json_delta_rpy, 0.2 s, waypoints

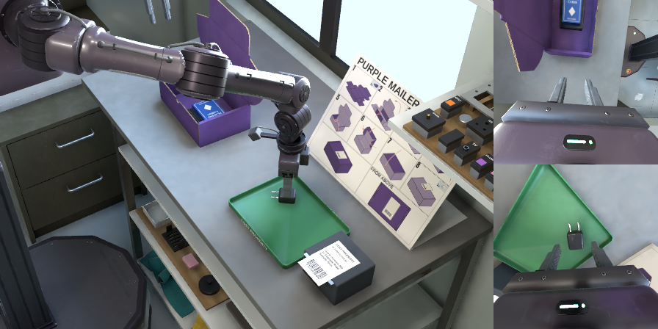R 536 -404 63, 0 0 -100, 64 76 0, 60. L 511 206 220, -2 -30 -95, -100 4 0, 35. Base. Camera -205 -1352 1282, 39 60 -69, 84 -54 1

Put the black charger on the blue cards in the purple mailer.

{"right": {"position": {"x": -0.8, "y": 0.1, "z": -27.9}, "grip": 0.56}, "left": {"position": {"x": 0.0, "y": 0.1, "z": 0.0}}, "base": {"forward": -0.1, "left": -0.1, "turn_left": 0.0}}
